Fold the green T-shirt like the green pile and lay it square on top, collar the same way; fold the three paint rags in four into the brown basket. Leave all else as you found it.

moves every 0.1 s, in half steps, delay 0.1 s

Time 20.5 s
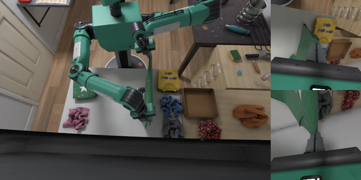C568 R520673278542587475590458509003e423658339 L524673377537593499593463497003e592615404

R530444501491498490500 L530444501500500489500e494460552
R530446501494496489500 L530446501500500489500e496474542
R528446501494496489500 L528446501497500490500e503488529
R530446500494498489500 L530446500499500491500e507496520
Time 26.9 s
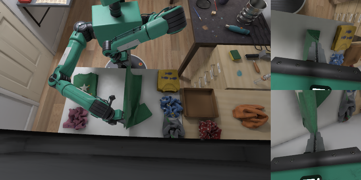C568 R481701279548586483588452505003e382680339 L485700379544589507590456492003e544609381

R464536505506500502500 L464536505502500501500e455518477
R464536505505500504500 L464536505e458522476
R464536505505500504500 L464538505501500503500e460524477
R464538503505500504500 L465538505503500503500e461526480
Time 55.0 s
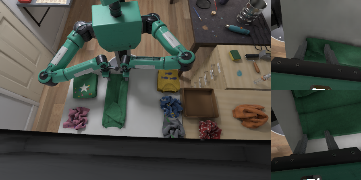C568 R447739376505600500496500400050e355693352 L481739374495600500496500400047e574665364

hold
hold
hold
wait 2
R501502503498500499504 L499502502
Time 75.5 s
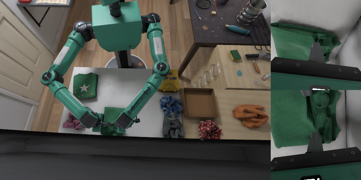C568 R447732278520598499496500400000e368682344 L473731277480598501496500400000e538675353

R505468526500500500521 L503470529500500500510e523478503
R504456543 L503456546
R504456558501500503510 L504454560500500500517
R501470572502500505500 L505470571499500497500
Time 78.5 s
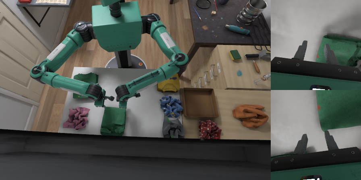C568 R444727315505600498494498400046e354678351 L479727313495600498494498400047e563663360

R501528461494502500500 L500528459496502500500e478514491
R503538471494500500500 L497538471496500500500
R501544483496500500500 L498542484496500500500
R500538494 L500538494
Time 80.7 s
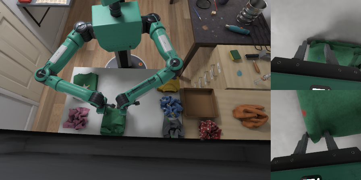C568 R444740307505600494492494400046e357683349 L478739304495600495492494400047e558670357

R499502502
R500504500
L502504501
R501502503
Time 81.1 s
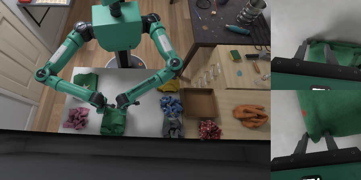C568 R444740307505600493492494400046e357684350 L478740304495600494492494400047e558670357

hold
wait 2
R501502503500500500494 L501502503500500500493
hold
R501502503502500501493 L501504503502500501490
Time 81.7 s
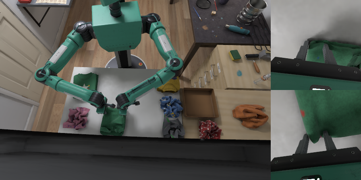C568 R444740306505600493492493401040e356684350 L478740304495600494492493401040e558670357

L501504503502500501490
L501504503501500498503
R500504504
hold
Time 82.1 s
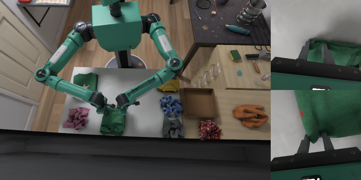C568 R444740306505600493492494401033e357684349 L478740304495600494492493401033e558671357

R501504503
hold
R501506503 L501506503
hold
L501504503
hold
L501504503502500501500
R500504504
L501506503
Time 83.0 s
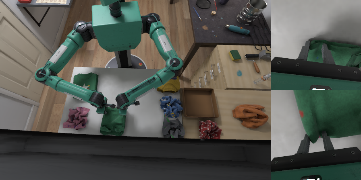C568 R444740306505600493492493401033e357684350 L478740304495600494493494400033e558671357

hold
hold
R501506503 L501504503
hold
hold
hold
hold
R500504504 L501506503
hold
hold
R501506503 L501504503
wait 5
L501506503
hold
hold
hold
L501504503
hold
hold
L501506503
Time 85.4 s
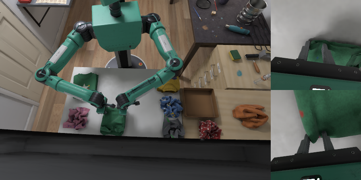C568 R444740306505600493492493401033e357684349 L478740304495600494493494400033e558671357

R501504503
hold
hold
L501504503
R500506504
hold
hold
R501504503 L501506503
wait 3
R501506503 L501504503
R501506503502500501490 L501504503501500498490
R500506504502500501490 L501506503501500498490
R500504504 L501506503502500501500
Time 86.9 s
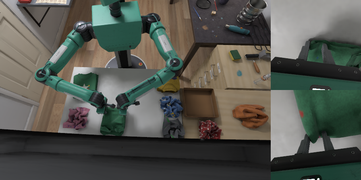C568 R444740306505600493492493401027e357684349 L478740304495600494493493400032e558671357

R500506504502500501503
R500506504502500501494 L503504503502500501494
R500504504502500501490
hold
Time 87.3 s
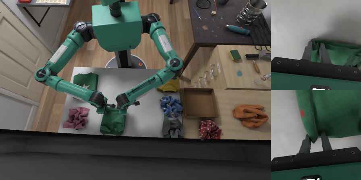C568 R444740307505600493492493401025e357684349 L478740304494600494493493400019e558671357

R499506502 L501506503
R499506502500500500494 L500506504501500498492
hold
R501506503502500501494 L501504503501500498495
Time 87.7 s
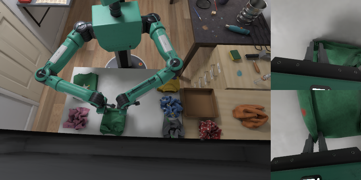C568 R444740306505600493492493401012e356684350 L478740304494600494493493400012e558671357

R501504503502500501494
hold
L501506503
R501506503
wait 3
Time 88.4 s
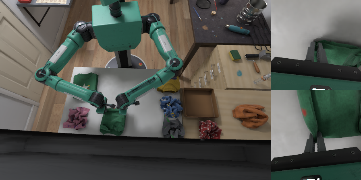C568 R444740306505600493492493401007e357684350 L478740304495600494493494400008e558671357

hold
hold
hold
R500504504 L501504503
hold
hold
R501506503
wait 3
R501504503 L502506501
hold
hold
L503504503
R501506503
hold
L502506501
R500504504
hold
hold
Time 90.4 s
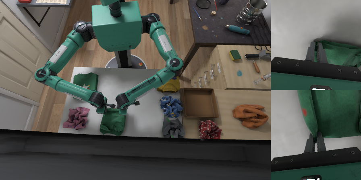C568 R444740307505600493492493401007e356684350 L478740304495600494493494400008e558671357

R501506503 L501504503
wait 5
R501504503
hold
hold
R501506503
hold
hold
hold
R501504503
L501506503
hold
hold
R501506503
hold
L502504501
hold
hold
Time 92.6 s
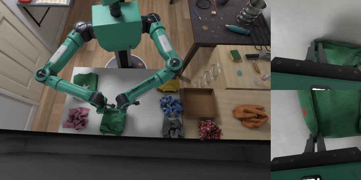C568 R444740306505600493492493401007e357684350 L478740304495600494493494400008e558671357

R501504503 L501506503
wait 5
R501492503 L502492501502500501500
R501478503502500501500 L502478501
R501462503 L502462501502502501500
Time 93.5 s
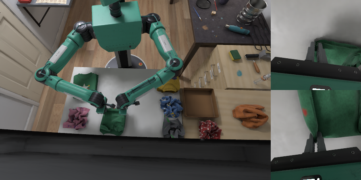C568 R444739306505600494492494401007e357684349 L478739304495600495493494400008e558671357

R501448503502498501500 L501448503502502501500
R500442504 L502442505
R501444503502500501500 L502442505e498468504
R501444503502500501500 L503444503503500499500
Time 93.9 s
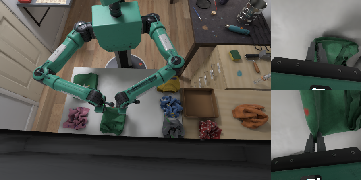C568 R444728307504600495493495400007e357680349 L478728304494600496492495400008e558667358

R502444505 L501444503
R502442505 L501444507
R501444507502498501500 L501444509500498500500
R501444507 L503444510
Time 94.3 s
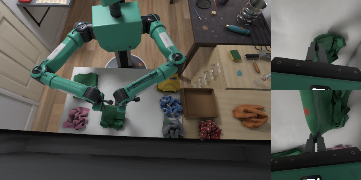C568 R444716307504600496493496400007e358675349 L478716305495600497492496400008e558660358

R503446508 L503446510502500501500
R503444508 L503446510502500501500e498470506
R502444512503500499500 L503444510e494470504
R501444513 L501444513501498498500e496476505
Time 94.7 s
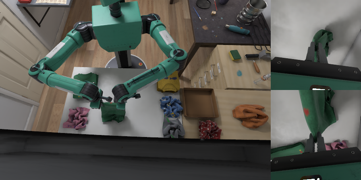C568 R444703309505600497494497400007e359668349 L478703306494600498493497400008e558653360

R500448515502498501500 L501448518503498499500e496478505
R501448518 L502448520
R502450522502498501500e503470503 L504448523502498501500
R502450527e501458507 L504450528
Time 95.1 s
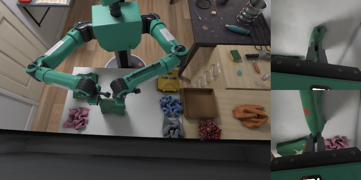C568 R444694312504600498495498400007e359664349 L478694310495600499494499400007e558648361

R501450529502498501500e498456510 L502452531502498501500
R502452531503498499500e498460510 L503454536503498499500
R503456534e498464510 L503456536
R503460536502498501500e499458513 L502458538502498501500
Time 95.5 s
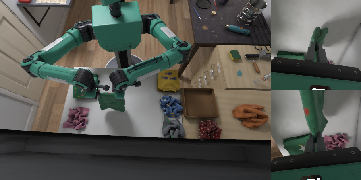C568 R444684318505600500496500400007e358655351 L479684316495600500495500400007e560643364

R502460538502496501500 L502462542502498501500
R503464540 L505466545500496500500
R503468545500496500500 L504468547500496500500
R503472545 L504472549
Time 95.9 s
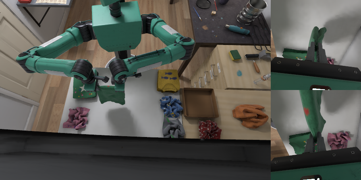C568 R445676326504600500498500400007e357648354 L479676325495600500498500400007e562639366

R504474547500496500500 L503474551501498498500e512480513
R504478549 L502478553501496498500e514482514
R502480548500498500500 L502480553500496500500e514484514
R501486539500498500500 L504486543
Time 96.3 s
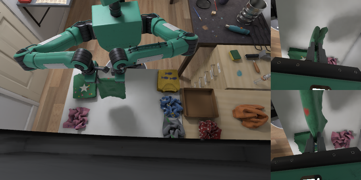C568 R445671337505600500500500400007e356644356 L479671337495600500500500400007e567634370

R502490527 L503490529502498501500
R503496514502498501500 L502496516
hold
hold
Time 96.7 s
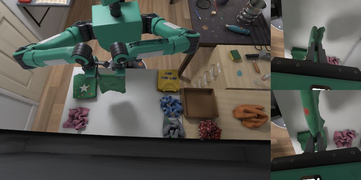C568 R445670340504600501502501400007e356644356 L480670340495600501501501400007e568633371

hold
hold
hold
hold
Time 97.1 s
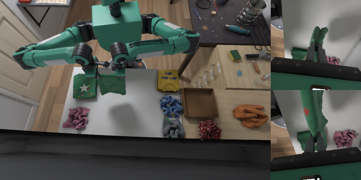C568 R445670340504600501502501400007e356644356 L480670340495600501501501400007e568633371

hold
hold
hold
hold
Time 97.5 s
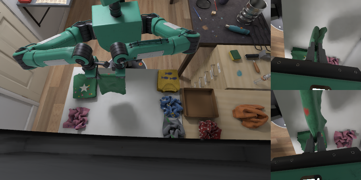C568 R445670340504600501502501400007e356644356 L480670340495600501501501400007e568633371

hold
hold
hold
hold
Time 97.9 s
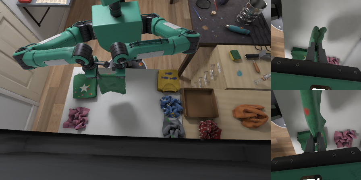C568 R445670340504600501502501400007e356644356 L480670340495600501501501400007e568633371

hold
hold
hold
hold
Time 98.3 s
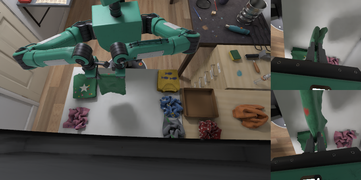C568 R445670340504600501502501400007e356644356 L480670340495600501501501400007e568633371

B499498500
B497490498
B492476494
R492498503 B487462491
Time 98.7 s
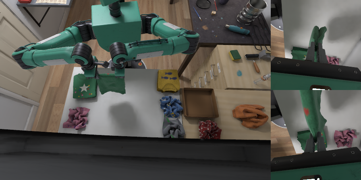C568 R443670340504600501501501400007e354644357 L478670341494600501500501400007e566633371

R485498505499500497500 B484452489
B482446487
B481444486
B481445487
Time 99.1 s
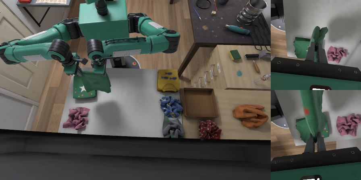C568 R415670346505600500497500400007e330644365 L450670345495600501497501400007e543633372

B484450489
L504498502 B487459490
B491471493
B495485496
